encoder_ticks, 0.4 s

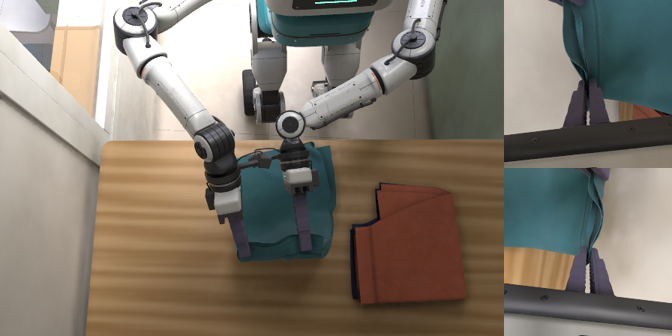R joints 114 45 -107 81 -95 49 -52, 710 -252 228, 72 16 -67, 68 0 73, 7. L joints 102 -17 -108 55 -144 71 5, 708 -119 225, 96 7 -29, -29 0 -96, 5. Torso joints 248. Base. Camera 782 -240 1193, -25 2 -97, 6 100 0
3343,2559,833,2974,968,2609,1453,7,3211,1852,817,2676,415,2852,2101,5,248,0,0,2048

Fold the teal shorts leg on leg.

3360,2558,847,2968,969,2620,1445,8,3235,1853,824,2677,414,2855,2093,4,248,0,0,2048
